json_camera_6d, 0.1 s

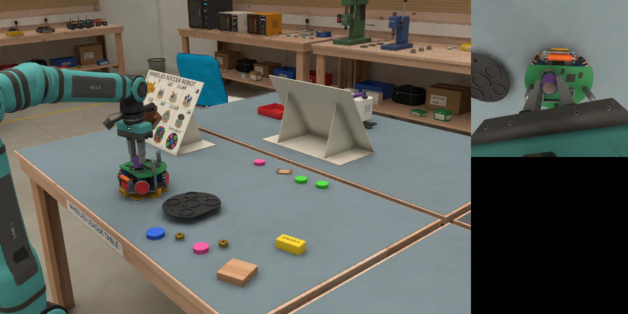R -307 6 1617, 4 94 34, -81 -17 57, 28. Base. Camera 670, -4 -94 -34
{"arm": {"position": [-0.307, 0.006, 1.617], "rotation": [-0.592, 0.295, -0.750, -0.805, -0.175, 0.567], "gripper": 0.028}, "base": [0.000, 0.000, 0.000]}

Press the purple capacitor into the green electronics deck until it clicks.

{"arm": {"position": [-0.306, 0.008, 1.618], "rotation": [-0.591, 0.297, -0.750, -0.805, -0.175, 0.566], "gripper": 0.000}, "base": [0.000, 0.000, 0.000]}
